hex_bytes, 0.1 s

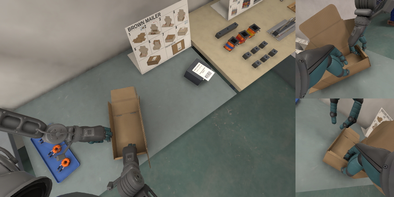R -89 780 -4, 2 100 -6, -18 6 98, 17, tips 14 34 123, 21 65 125, 4 67 124, -12 67 122. L -205 712 67, 14 99 -8, -96 12 -24, 17, tips 15 -31 125, 21 -63 126, 4 -64 126, -12 -64 122. Base. Head 26 69. Camera 1619, 0 93 36, 100 0 0

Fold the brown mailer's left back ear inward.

8057FF7C4800800800C568008008008007FC80C8008008008008008007AD7F97DE7EB8157E2E5F80E7B77F37F38427F48008277FF800800800800800800800800
